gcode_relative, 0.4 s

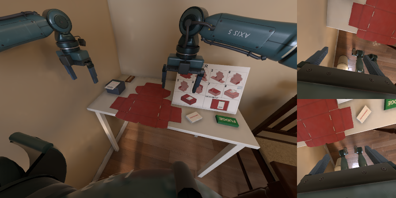R 469 -3 285, 0 0 -100, 0 -100 0, 110. L 426 421 284, 0 0 -100, 0 -100 0, 110. Base. Camera 111 23 510, 73 21 -65, 27 -96 0

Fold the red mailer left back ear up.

T2 G91 G1 X-0.1 Y-79.5 Z0.1
